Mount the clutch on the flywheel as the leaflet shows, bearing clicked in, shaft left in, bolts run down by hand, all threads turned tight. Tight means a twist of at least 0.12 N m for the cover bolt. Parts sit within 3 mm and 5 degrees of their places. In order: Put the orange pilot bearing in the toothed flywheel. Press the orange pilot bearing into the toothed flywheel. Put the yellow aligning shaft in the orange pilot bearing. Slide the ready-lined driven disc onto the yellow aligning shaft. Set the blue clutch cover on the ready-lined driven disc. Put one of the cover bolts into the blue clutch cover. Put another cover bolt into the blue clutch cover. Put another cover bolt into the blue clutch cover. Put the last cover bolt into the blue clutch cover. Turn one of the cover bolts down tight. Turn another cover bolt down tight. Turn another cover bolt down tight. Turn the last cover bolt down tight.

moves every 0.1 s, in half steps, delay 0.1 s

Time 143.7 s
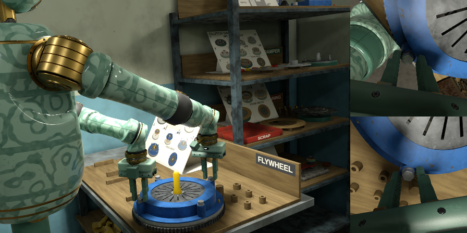C511 R524617550500600500403500524026e497540486 L464617514501600500599499489026e406552557

R500500500500400502500 L500500500500394500500
R498498500500400500500 L500500500500394500500
R498498500500402500500 L498500500500396500500
R500498500500402500500 L498498500500396502500
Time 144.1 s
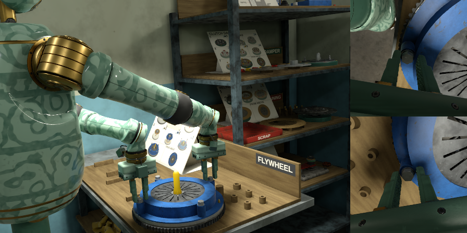C511 R524616550500600500414500449026e497540487 L464617514501600500576499565026e405553556

R500500500500402500500 L500498498500396502500
R500500500500402500500 L500500498500396500500
R500500498500402500500 L500500500500396500500
R498498500500400502500e502494498 L498500500500396500500
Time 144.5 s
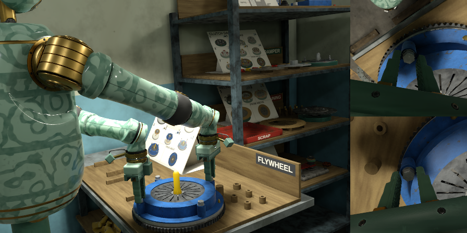C511 R524617550500600499464500407026e497540487 L464617514500600500516500599026e404554555

R500498500500410502500 L498500500500398500500
R500498500500444500500 L500498500500394500500
R498500500500482500500 L500498498500396500500
R500500498 L500500498500396500500
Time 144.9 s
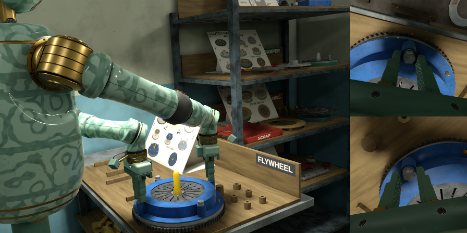C511 R524617550500600499516499401026e497540487 L464617514501600500432501573026e403557554

L498500500500404500500
L498498500500442500500
L500500500500480500500
L500500500
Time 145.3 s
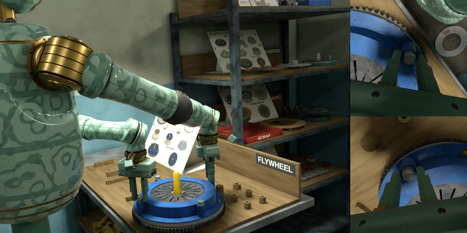C511 R524617550500600499516499401026e497540487 L464617514501600500406501535026e402558553

R500498500502500500474 L500498498500500500474
hold
hold
R498500500
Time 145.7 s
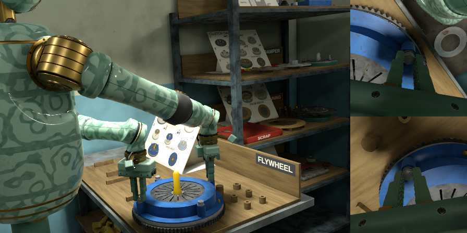C511 R524616550500600500516500401016e497540486 L464617514500600500406500535016e402558553

R498500500500506500500 L502498498500508500500
R498500500500542500500 L502498498500544500500
R498500500500580500500 L502498498500582498500
R498500500500598500500 L502498498500598498500
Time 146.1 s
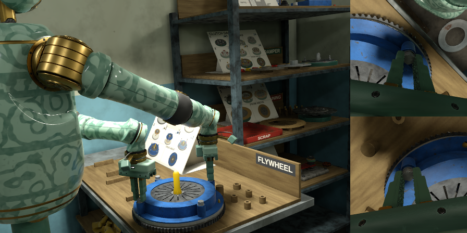C511 R524616550500600500493500400016e497540486 L464617514500600500417500555016e402558553

R498500500500600498500 L502498498500600500500
R498500498498598498500 L502498498500600500500
R498500498500600500500e503496504 L502498498500602498500
R498500498500600500500 L502498500498602498500
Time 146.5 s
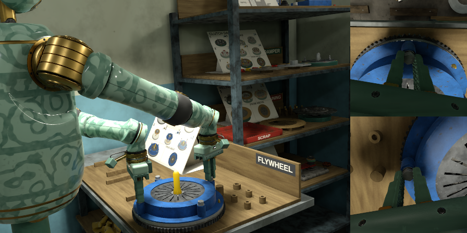C511 R524617550501600500426500433016e497540486 L464617514500600500478500598016e404556554

R498500498500600500500 L502498500498602500500
R498500498500600500500 L502498500500602498500
R498500498500600500500 L502498500500600498500
R498500498500600500500 L502498500500600498500
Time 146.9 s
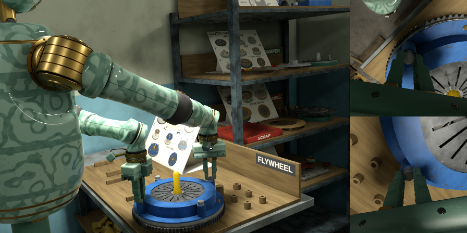C511 R524617550500600500401500513016e497540486 L464617514500600500560500580016e405554556

R498500498500600500500e502496502 L502498500500602498500
R498500498500598500500 L502498500500600498500
R498500498500600500500 L502498502500600498500
R498500498500600500500 L502498502500600498500
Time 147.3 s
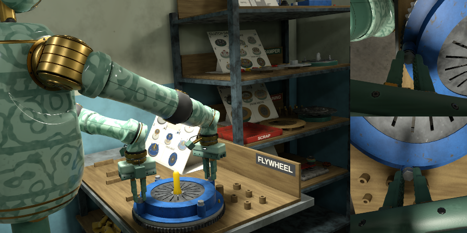C511 R524617550500600500438500579016e497539486 L464617514500600500599500515016e406552556

R498500498498598500500 L502498502500600498500
R498500498498598500500 L502498502500602498500
R498500498500600500500e504496499 L504498501500602498500
R498500498500600498500 L504498501500600498500
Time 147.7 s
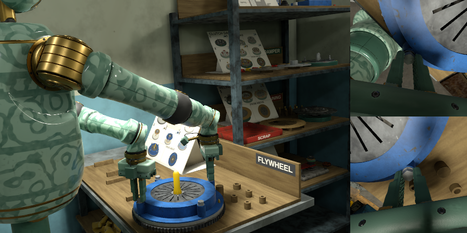C511 R524617550500600500509500600016e497539487 L464617514500600500581500442016e406551557

R498500498500602498500 L504498501500602498500
R498500500500598500500 L504498501500600498500
R498500500500592500500 L504498499500594498500
R498500500500560500500 L504498499500560498500
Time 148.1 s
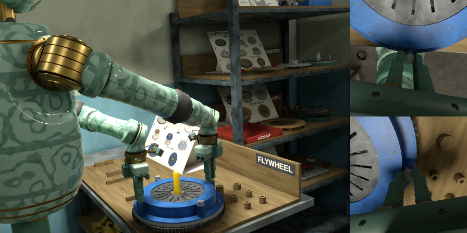C511 R524617550501600500574500567017e497539487 L464617514500600501522501402017e407550557

L504498499500524498500
R500500498 L502498500500508498500
hold
hold
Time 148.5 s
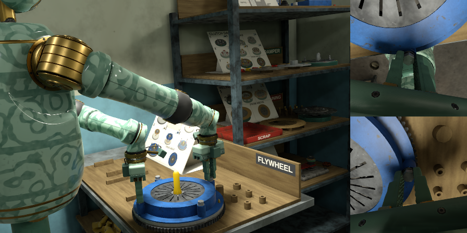C511 R524617550501600500580500561017e497539487 L464617514500600500512500401017e407550558

R500500498500502500518 L502498500500502500518
hold
hold
hold
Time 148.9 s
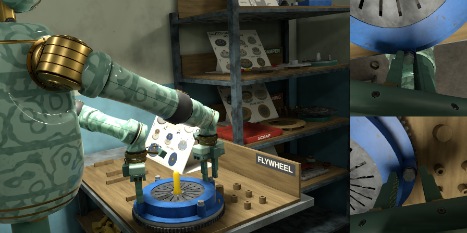C511 R524617550501600500580499560035e497539486 L464617514500600500512500401017e407550558

hold
hold
R500496500 L500498500
R498484500 L498486500
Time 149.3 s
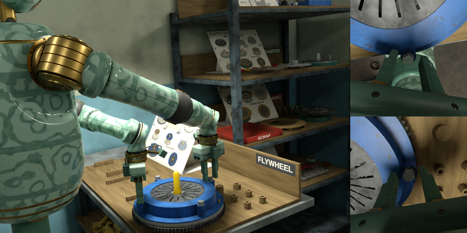C511 R524617550501600500580500560035e497539486 L464617514500600500511500401035e407550558

R500470498 L498470500
R503458494 L496456503
R506450487498500502525e527474476 L491450511500502500525
R520450465 L478452535
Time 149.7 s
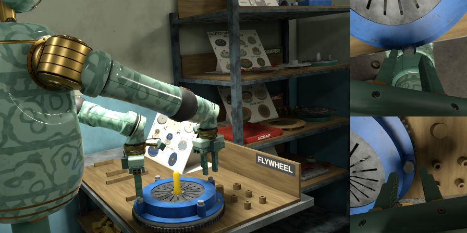C511 R524608549500600500580500560053e502536482 L463608515501600500511500401035e407546562

R535456443500500500500 L465458559
R541462430 L459462570
R543462426 L455462572
R546460423 L451462575
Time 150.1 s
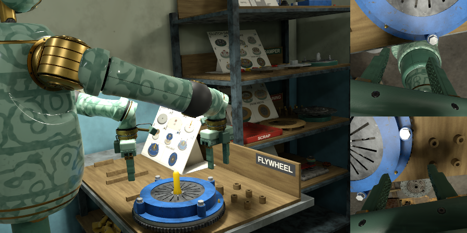C511 R532600537501600500580499560060e509532471 L456600528501600500510500401060e402542573

R545462426 L453464575
R534470439 L463470559
R526478454 L471478544e466488531
R515488474 L483488524
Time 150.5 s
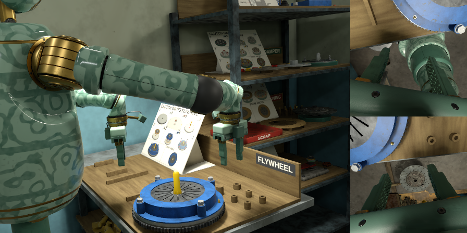C511 R541592521501600500580499560060e514528454 L447592543501600500510500401060e389536588

R505496491
hold
L500500500
R498498500
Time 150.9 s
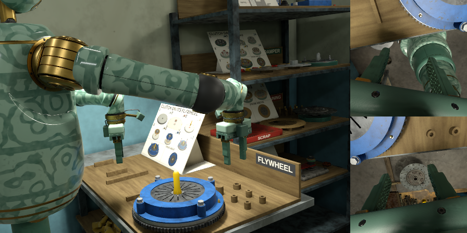C511 R542592520500600500580500560060e515527454 L446592544500600500510500401060e388536589

hold
hold
hold
hold
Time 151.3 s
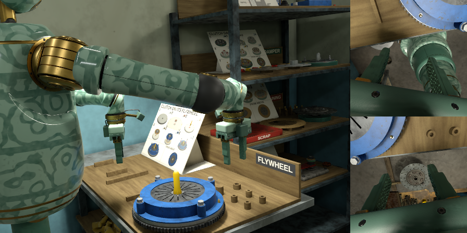C511 R541592520500600500580500560060e515527454 L446592544500600500510500401060e388536589

hold
hold
hold
hold
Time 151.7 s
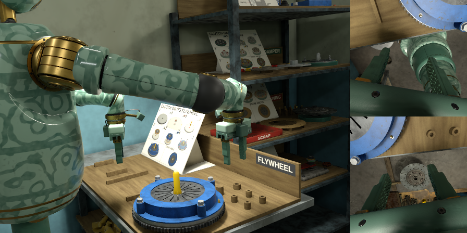C511 R541592520500600500580500560060e515527454 L446592544500600500510500401060e388536589

done
